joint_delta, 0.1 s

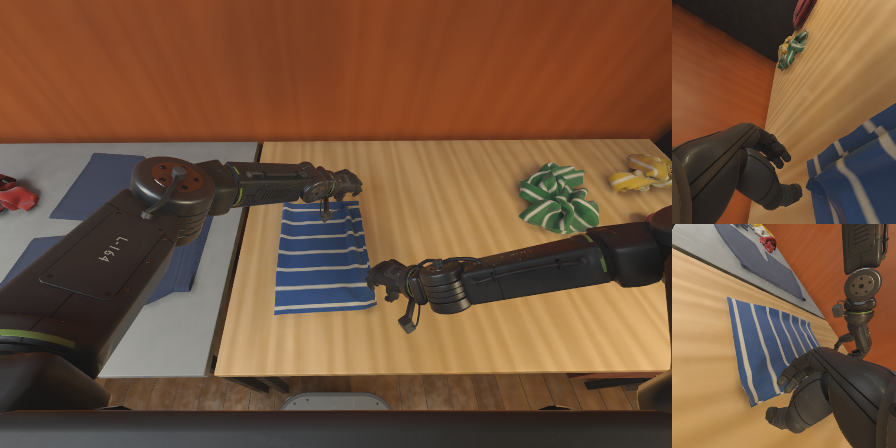R joints 77 48 -126 125 11 -42 74, 369 -102 841, 0 0 -100, 72 69 0, 27, tips 13 20 105, 18 59 105, 3 59 105, -11 60 102, -23 61 92. L joints 76 7 -121 52 87 -6 -13, 651 -33 844, 37 0 -93, -40 90 -16, 28, tips 12 -19 104, 18 -60 105, 3 -60 105, -11 -60 102, -23 -62 92. Torso joints 783. Base. Head 0 54. Camera 127 -1 1443, 58 0 -82, 0 -100 0

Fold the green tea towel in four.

R590527478508599556424503t500499500i500502500m500501500r500502500l500502500 L518592584649235403759503t501502500i500498500m500499500r500498500l500498500 B500500500 E500500
